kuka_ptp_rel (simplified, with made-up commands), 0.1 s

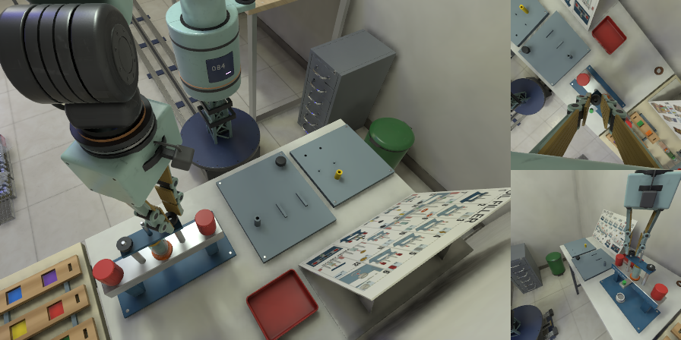R joints 28 43 72 0 65 -68, 840 -433 260, 0 0 -100, 64 -77 0, 26. Torso joints 153. Base. Camera 1126 -412 764, -48 28 -83, 51 86 0

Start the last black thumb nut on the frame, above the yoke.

PTP_REL {A1 0.01, A2 0.09, A3 0.18, A4 0.01, A5 -0.27, A6 -0.01}
GRIP(18.2)
